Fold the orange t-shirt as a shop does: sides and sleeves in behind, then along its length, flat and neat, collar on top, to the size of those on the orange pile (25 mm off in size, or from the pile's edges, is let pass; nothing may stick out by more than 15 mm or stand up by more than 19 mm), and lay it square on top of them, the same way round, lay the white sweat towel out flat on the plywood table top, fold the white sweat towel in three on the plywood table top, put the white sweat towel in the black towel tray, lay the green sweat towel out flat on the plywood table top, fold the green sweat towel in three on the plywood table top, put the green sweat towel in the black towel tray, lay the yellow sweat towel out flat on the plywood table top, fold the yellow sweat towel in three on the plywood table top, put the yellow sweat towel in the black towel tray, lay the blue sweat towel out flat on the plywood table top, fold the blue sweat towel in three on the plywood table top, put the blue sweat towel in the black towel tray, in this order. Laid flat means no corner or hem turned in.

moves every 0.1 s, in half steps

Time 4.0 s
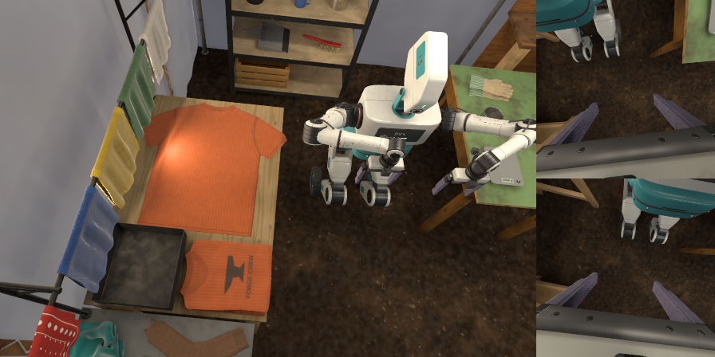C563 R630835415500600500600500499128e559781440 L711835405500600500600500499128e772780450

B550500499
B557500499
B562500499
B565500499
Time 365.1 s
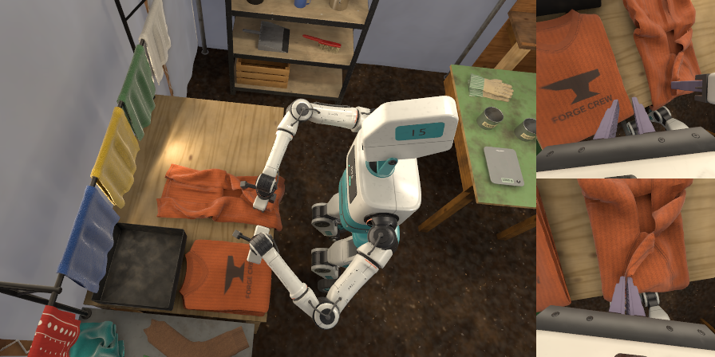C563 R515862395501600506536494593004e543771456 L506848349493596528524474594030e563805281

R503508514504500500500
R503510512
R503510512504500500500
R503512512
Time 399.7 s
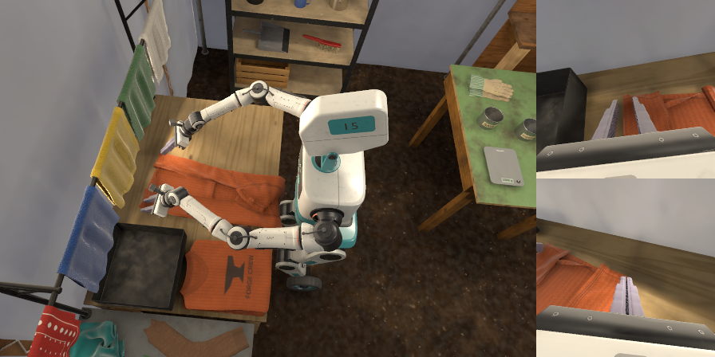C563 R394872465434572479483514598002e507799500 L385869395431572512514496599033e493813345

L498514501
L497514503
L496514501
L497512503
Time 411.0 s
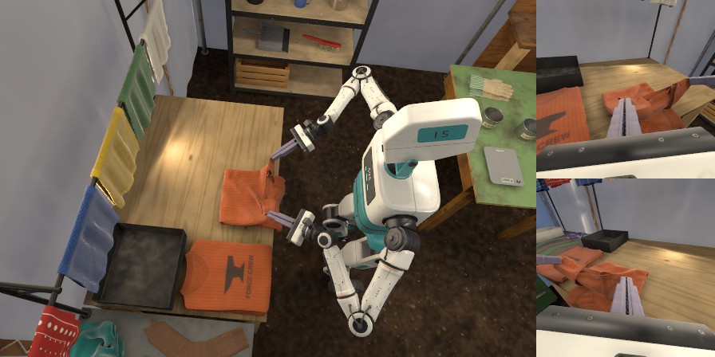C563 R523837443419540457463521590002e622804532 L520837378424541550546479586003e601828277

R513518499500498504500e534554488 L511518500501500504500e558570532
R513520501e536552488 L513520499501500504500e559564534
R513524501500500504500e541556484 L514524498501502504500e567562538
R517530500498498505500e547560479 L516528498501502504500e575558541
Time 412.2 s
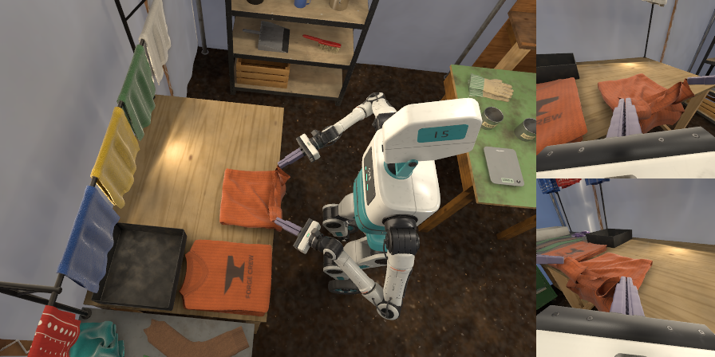C563 R531854443417533454458519589002e646831520 L528854377422533553550481585003e637851295

R504512500e510506494 L504512500e512500502
Re504502499 Le504500499
hold
hold
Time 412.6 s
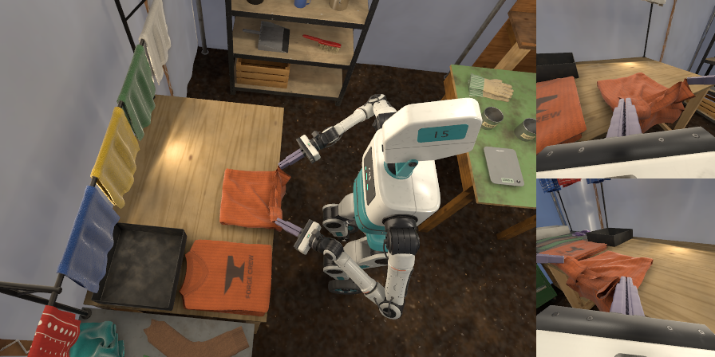C563 R532855443418533454458519589002e648832519 L529855377422533554550481584003e638851295

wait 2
L498500501
R497500499
L498500501
hold
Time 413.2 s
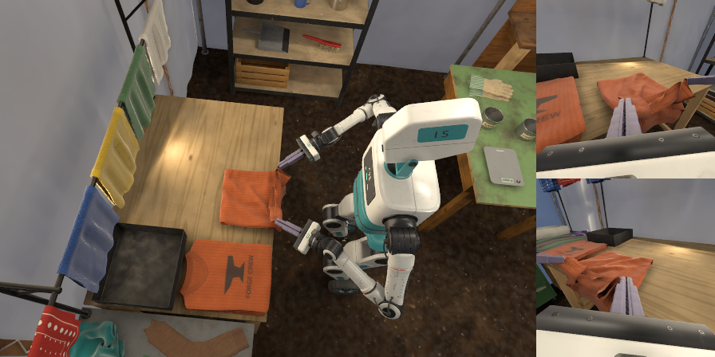C563 R532855442418533454458519589002e648832519 L529855378422533554550481584003e638851295

hold
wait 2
R504504500499498503500 L504504500501502502500
R509508501500498504500 L509508501500502504500e519500503
R511510500500498504500 L511510500500502504500e526502507
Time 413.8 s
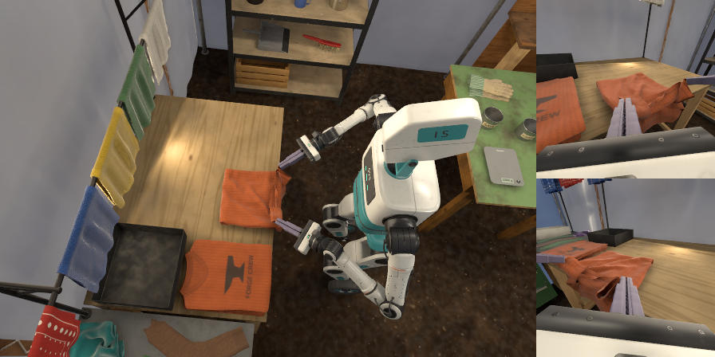C563 R533856443417532453457518588002e649832518 L529856378422531554551482584003e639851295

R511510500499498507500 L511510500502502506500e526498507
R509512501499498507500 L510514498502504506500e524496501
R511514500499496507500 L511514500500504506500e523494499
R510516498499496507500 L511514500500504506500e521494498
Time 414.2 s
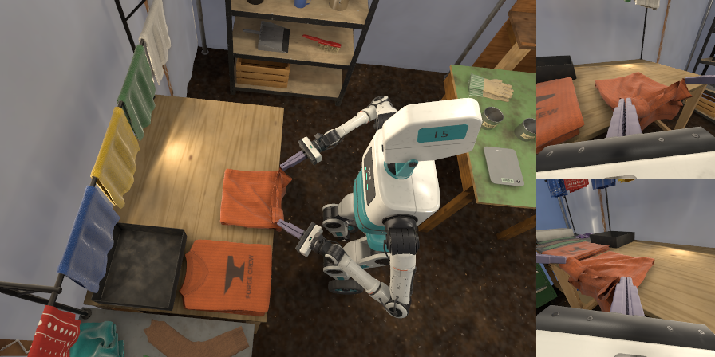C563 R535859443417527451454517587002e653833517 L532859377422528556554483583003e645851296

R510518498499496507500 L512518502503504507500e518494497
R510518498500496506500 L511518500503504507500e514492492
R509520501500496506500 L509520501501504508500e508490488
R508520499499494509500 L509520501501504508500
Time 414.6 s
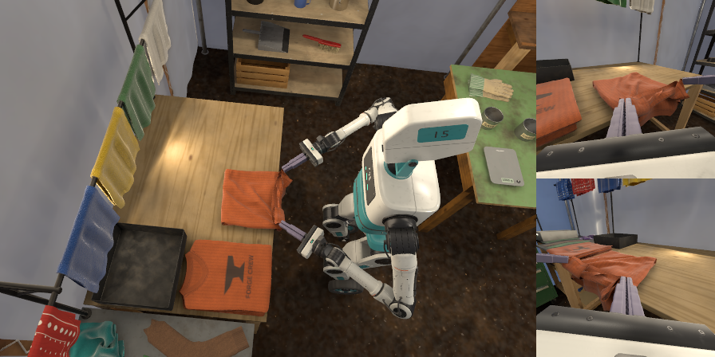C563 R537863442417523449451515586002e656833515 L534863378422522559557485581003e648849295

R508522499499494509500 L509522501501506508500
R507522497499494509500 L507522501501506508500
R506522498499494509500 L505522502501506508500
R504520499499494509500 L505520502501506508500
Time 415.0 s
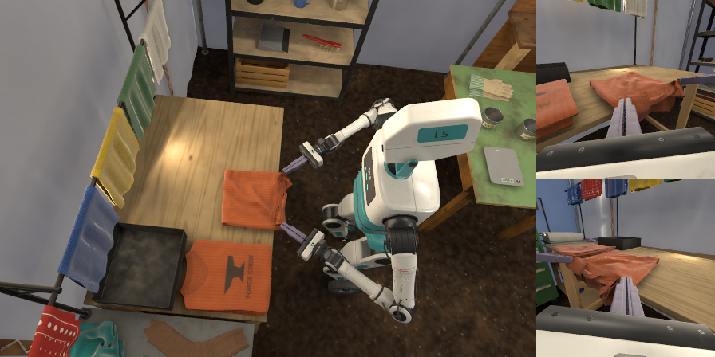C563 R538868442418516445447512584002e656834515 L535868378423517562561488578003e647847291

R502520499499496507500e486500503 L503520501501506508500
R501518497499496507500e486502503 L500520500500504506500
R499518498500498506500e489506500 L500518500500502506500
R499516498500498506500e488506498 L500516500500502506500e484498492
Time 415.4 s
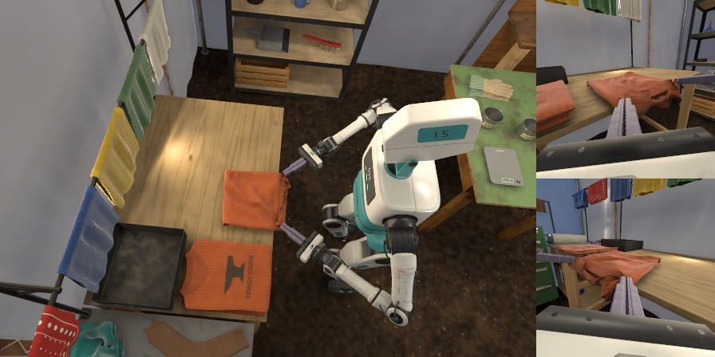C563 R539872442419511443444509582002e654835515 L536872378424512564564491577003e644846289

R500516500500498506500e489504500 L500516500500502506500e478494489
R497514499500498506500e487504501 L498514501500502506500
R497512499e489504500 L498512501
R498508501501498502500
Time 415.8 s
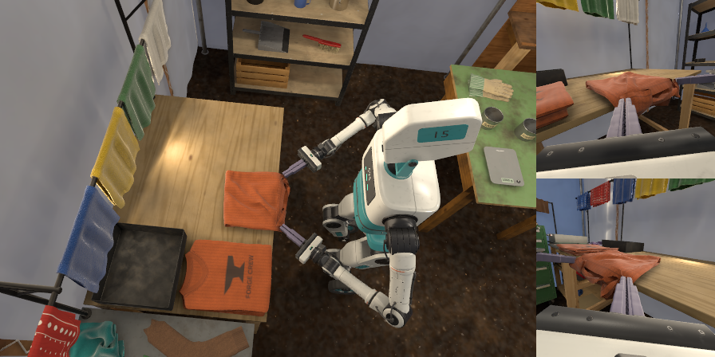C563 R538875441419508442443507582002e651836515 L535875378425508565565494576003e640845287

R500502500
hold
hold
hold
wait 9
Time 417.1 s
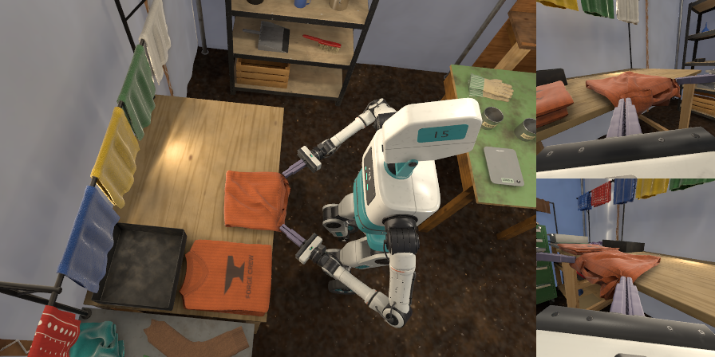C563 R538875441419508442442506581002e651836515 L535875378425509565565493576003e640845287

R498494501504498505500 L498496501498504505500
R496488501508496510500 L496490500494506511500
R494486500509494511500e481486516 L494488500492508512500e470484480
R494486500509492511500 L494484500491508515500e467482477
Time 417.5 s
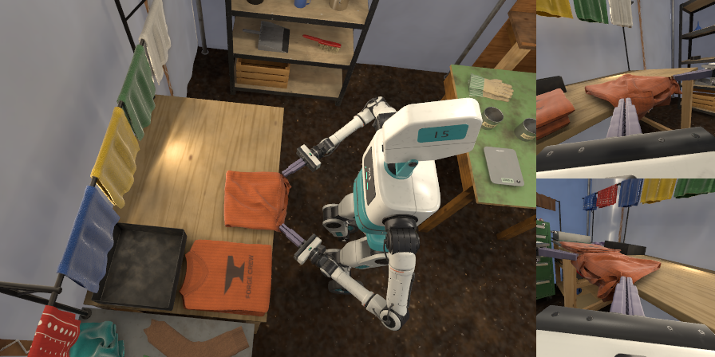C563 R537873442421506440439498579002e649834517 L534873378427506568568502573003e636843285

R494484502510492513500 L494484500491508515500e467480477
R494482500512490514500e471480520 L494484500491508515500e465480477
R494482500512490514500e466476522 L493482499489510515500
R492482501513490516500e468476522 L493482499488510518500
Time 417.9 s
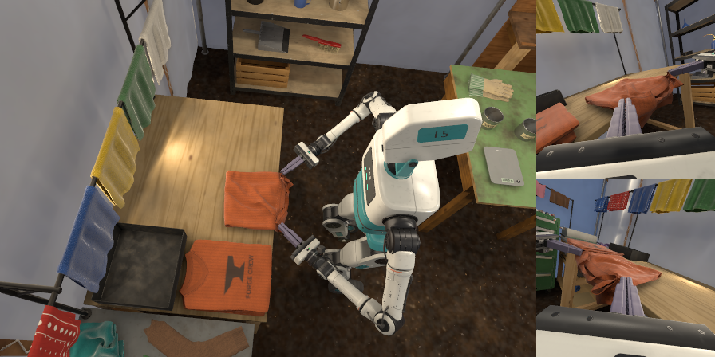C563 R536869442424503434435485574002e643830521 L533869378431503572572516568003e629839280

R492482501513490516500e469476519 L492480501488510518500
R492480501515490516500e468474517 L492480501489510520500e460474482
R490480502516488517500e468474517 L491480499489512520500
R490480502515488520500e469476515 L490480497487512520500
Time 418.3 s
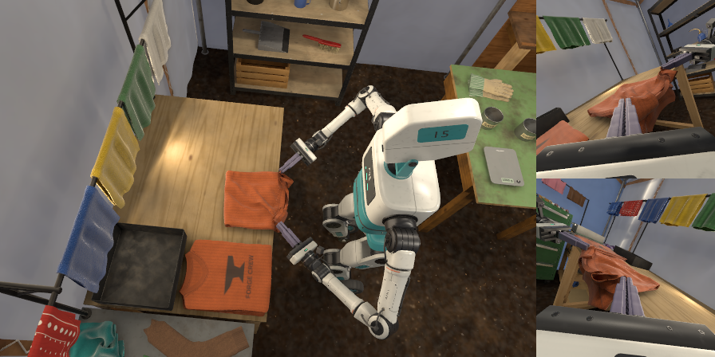C563 R534865442430501429432468566002e636825524 L531865378437500577573532560003e621834276

R490480502516488519500e468476513 L489480500487512520500e461470483
R490480502516488519500e470476512 L489480500487512520500e457466485
R490480502516488519500e471476509 L489480500485512521500e458466487
R490480502516488519500e471478509 L489480500485514521500e461466490
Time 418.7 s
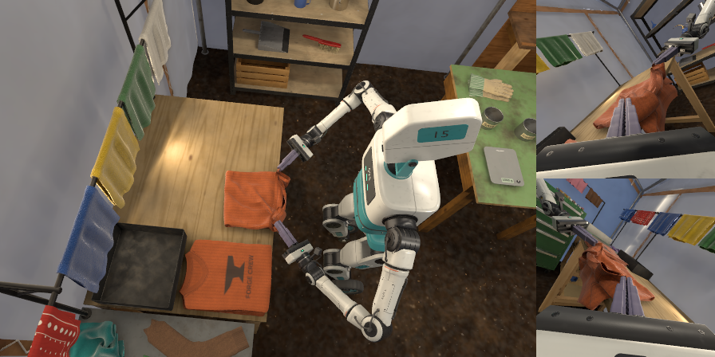C563 R532860443436500423433451556002e630820527 L529860378444500583572549549003e613827273

R490480502517488521500e471478508 L489480500486514523500e462468492
R487482501517488521500e472480505 L487482501484512524500e463468493
R486482502517486521500e472480505 L487482501484512524500e465468495
R488482503519486520500e474480504 L487482499483514522500e466468496
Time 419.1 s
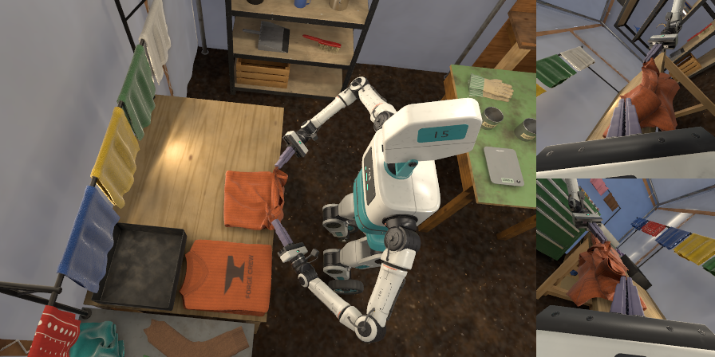C563 R529856443444500417437434542002e623816528 L526856378452501588566566535003e605820271

R488482503519488520500e474478504 L487482499485514521500e467468498
R487482501517488521500e467474503 L487482501486514523500e468468500
R486482502518486523500e462470502 L487484499486512523500e470470501
R486484502517486521500e461466501 L487484499484512524500e470470501
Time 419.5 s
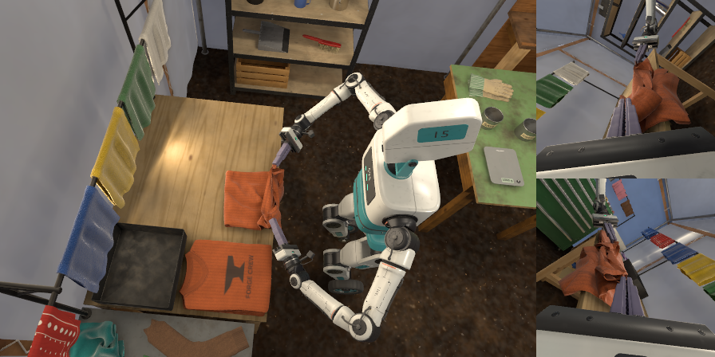C563 R526852443452503412446420526002e617810529 L523852378461503592556580521003e598814271

R486484502517488521500e463466500 L487484499484514524500e471470503
R486484502517488521500e467466498 L485484500485514521500e472470505
R486484502516488519500e467466498 L486484502487512520500e473472507
R486486502516488519500e468466496 L487486501485512521500e476472505
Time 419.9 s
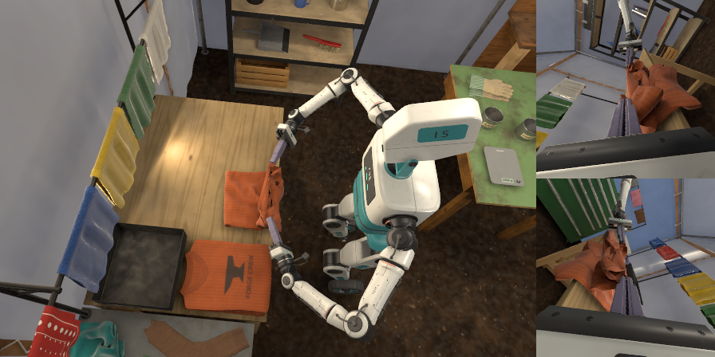C563 R523849444460508409457410511002e609803528 L520849378469508595543590507003e592807272

R486486502516488519500e470468495 L487486499485512521500e476470505
R487486501516488519500e472468494 L487488499487510520500e471468509
R487488501516490517500e474470493 L487488501489510520500e473466509
R488490503516490517500e475472493 L487488501488510518500e474466510
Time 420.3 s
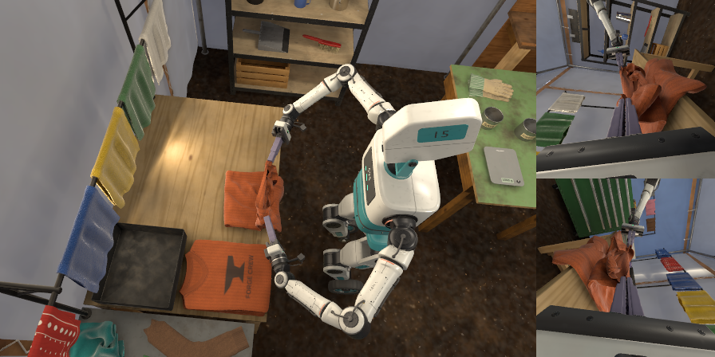C563 R520846444466514407470405497002e603796527 L517846378475513596529596495003e586800273

R488490503513490516500e475474491 L487490499488510518500e475468512
R487490501513490516500e475474491 L488490498488510518500e478466511
R487492501512490514500e478476489 L489492500489510515500e480468510
R489492500512492514500e481478490 L489492500489508515500e479476513
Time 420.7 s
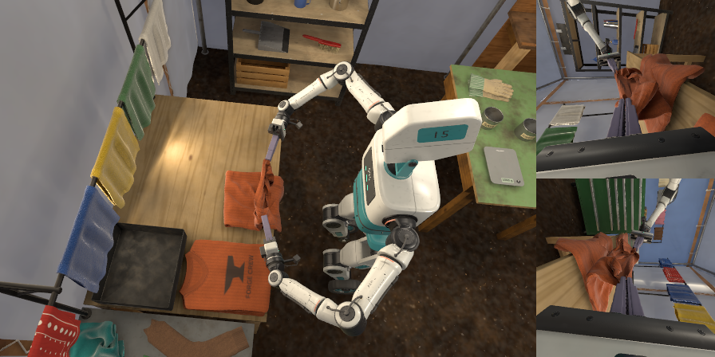C563 R518844444471519406482403486002e598790525 L515844378481519596516597485003e581793276

R489492500512492513500e484478492 L490492502491508515500e485476510
R491492499512492513500e483480490 L491494499491508515500e485478510
R492494501509494511500e485482491 L491494499492508512500e489478509
R492496501508494510500e488486492 L491494499492506512500e489480509
